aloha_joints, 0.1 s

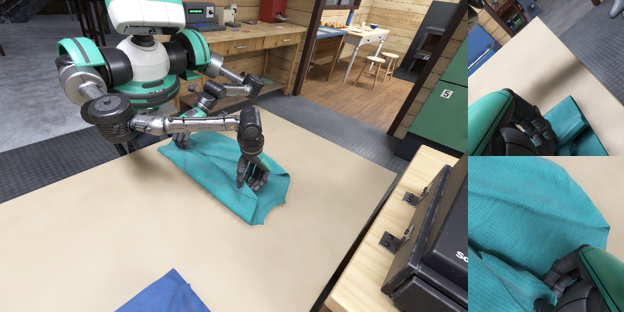R joints 100 10 -77 56 87 -87 -44, 619 -19 838, 1 -41 -91, 2 91 -41, 2, tips 17 42 122, 21 60 125, 4 58 124, -12 59 122, -28 61 110. L joints 68 48 -62 137 80 -60 -11, 331 -23 835, 0 -17 -99, 1 99 -17, 0, tips 15 -46 121, 20 -57 125, 4 -56 124, -12 -56 122, -28 -58 109. Torso joints 142. Base. Camera 924 -430 1331, -51 61 -61, 71 69 9
[1.181, 0.838, -1.082, 2.388, 1.401, -1.050, -0.198, 0.00, 0.015, -0.046, 0.121, 0.020, -0.057, 0.125, 0.004, -0.056, 0.124, -0.012, -0.056, 0.122, -0.028, -0.058, 0.109, 1.745, 0.173, -1.352, 0.977, 1.520, -1.514, -0.769, 0.02, 0.017, 0.042, 0.122, 0.021, 0.060, 0.125, 0.004, 0.058, 0.124, -0.012, 0.059, 0.122, -0.028, 0.061, 0.110, 0.142, 0.000, 0.000, 0.000]

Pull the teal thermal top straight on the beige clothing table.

[1.263, 0.768, -1.118, 2.378, 1.373, -1.191, -0.105, 0.18, 0.015, -0.032, 0.124, 0.021, -0.060, 0.125, 0.004, -0.060, 0.125, -0.012, -0.061, 0.122, -0.028, -0.063, 0.109, 1.702, 0.229, -1.292, 1.032, 1.558, -1.452, -0.784, 0.25, 0.014, 0.025, 0.124, 0.021, 0.063, 0.125, 0.004, 0.064, 0.125, -0.013, 0.062, 0.122, -0.027, 0.065, 0.110, 0.142, 0.000, 0.000, 0.000]
